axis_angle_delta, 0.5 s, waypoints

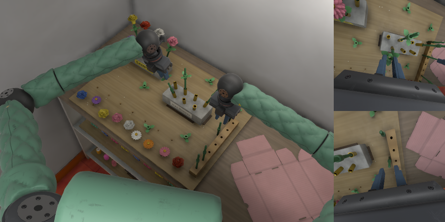R 732 -56 945, 0 0 -100, -36 -93 0, 27. L 828 217 1006, 14 -25 -96, -38 -91 18, 17. Base. Camera 6 -60 2017, 54 17 -83, 31 -95 0

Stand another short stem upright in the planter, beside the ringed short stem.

right position: 0.0 -0.1 -1.3
left position: -1.3 -1.4 -1.2; rotation: 0.92 -0.33 -0.21 0.1; gripper: 1.6
base: 0.0 0.0 0.0
